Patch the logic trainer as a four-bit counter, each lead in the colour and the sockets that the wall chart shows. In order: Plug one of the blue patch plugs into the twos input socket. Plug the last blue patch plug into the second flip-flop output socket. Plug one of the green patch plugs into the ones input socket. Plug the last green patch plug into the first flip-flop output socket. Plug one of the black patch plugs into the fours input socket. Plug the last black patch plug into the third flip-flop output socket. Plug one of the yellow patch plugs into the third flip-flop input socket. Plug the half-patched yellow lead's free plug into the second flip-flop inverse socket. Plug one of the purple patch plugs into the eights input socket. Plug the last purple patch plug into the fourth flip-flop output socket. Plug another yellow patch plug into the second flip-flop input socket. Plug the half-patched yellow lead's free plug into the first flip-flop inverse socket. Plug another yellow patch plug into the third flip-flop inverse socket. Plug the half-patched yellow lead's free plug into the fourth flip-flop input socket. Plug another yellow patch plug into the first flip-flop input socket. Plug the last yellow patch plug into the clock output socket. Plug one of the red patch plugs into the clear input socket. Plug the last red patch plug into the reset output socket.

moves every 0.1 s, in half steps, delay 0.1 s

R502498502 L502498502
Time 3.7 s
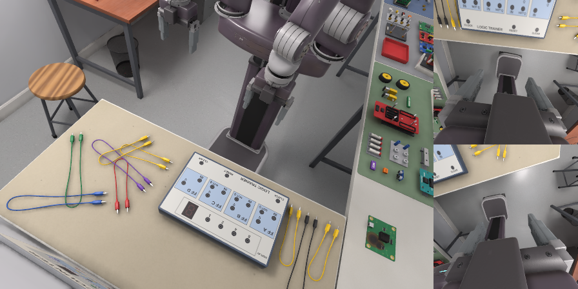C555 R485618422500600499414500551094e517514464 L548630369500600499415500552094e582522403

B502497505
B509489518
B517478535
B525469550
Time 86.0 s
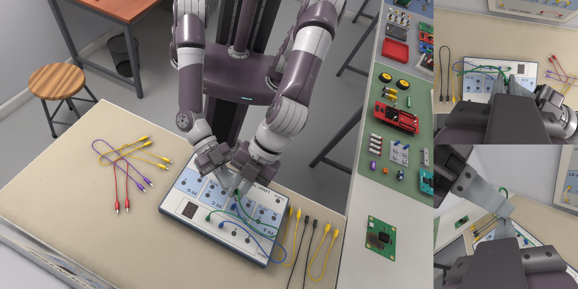C555 R531644311555528421417514446003e494587412 L527637309472590466416494554013e567565390

hold
hold
hold
R494498510502500504500
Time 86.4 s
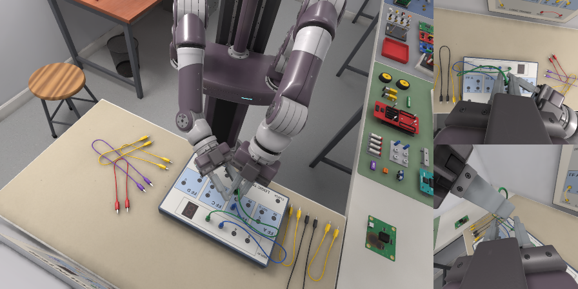C555 R531644311555528421417514446035e494587412 L527637308472590466416494554013e567565390

R484496526510500508500
R468496536518502510500
R450498538522504512500
R426500536526506516500 L508502504498498500500
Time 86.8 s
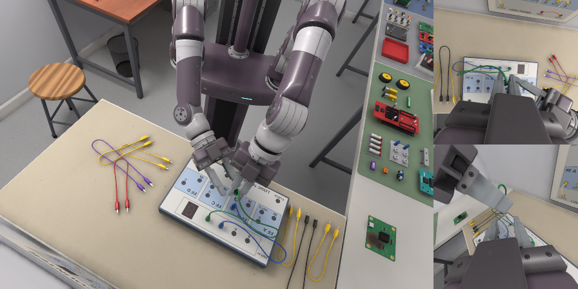C555 R527644316553536423416513448035e493582415 L527637308472590466416494554013e567565390

R402500534530512518500 L524510504496498500500
R386502534532516518500 L546520506492496502500
R380502538532518518500 L566530510488492502500
R380504542532518518500 L584536512484490502500
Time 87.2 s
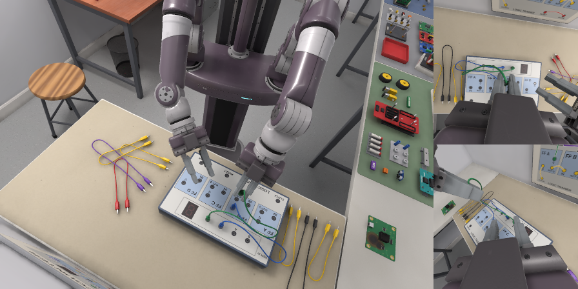C555 R507645323542557429410513458035e488572420 L532640309472588463415495553013e569563392

R380506548530518516500 L594542514484490504500
R380510554528520514500 L588548512486490504500
R384514558526522512500 L566550510488492500500
R384516560526522512500 L544556506492494498500
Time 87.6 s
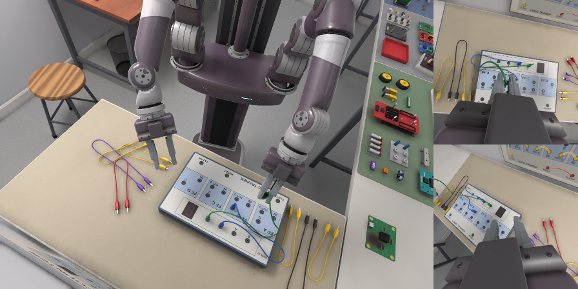C555 R482646333526575439404510472035e482563422 L550649311472583451412498547013e577560394

R386514560524520512500 L522560502
R390514560522520512500 L508564500
R402512554520520512500 L500560496
R420510544516516512500 L496554494
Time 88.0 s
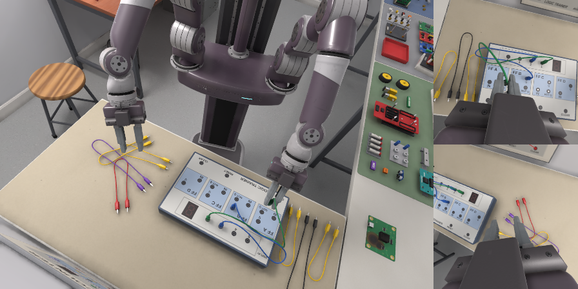C555 R457650345511586450401506488035e476561425 L556662311474581448411500545013e578565388

R444506532512512508500 L494546492
R468502520508508506500 L492536490
R486500510 L492530488
L494522490
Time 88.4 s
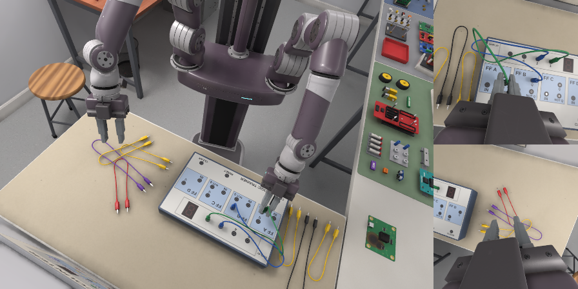C555 R444651351501590457400501498035e473561425 L555673309474581448411500545013e577573383

hold
hold
hold
hold
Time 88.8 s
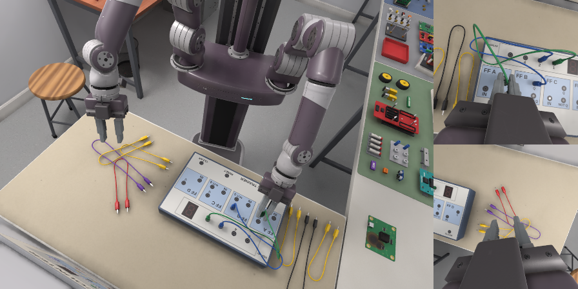C555 R444651352501591458400500498035e473561425 L554677307474581447411500545013e576576381

hold
L500506498
L500512494
L498512492
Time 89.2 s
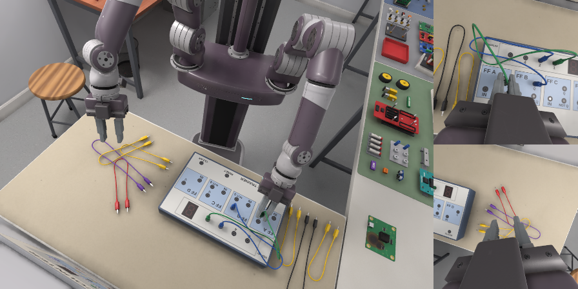C555 R444651352500591458400500498035e473561425 L554677307473581447411500545013e576577381

L498508490
L498504492
L498506494
L500510498
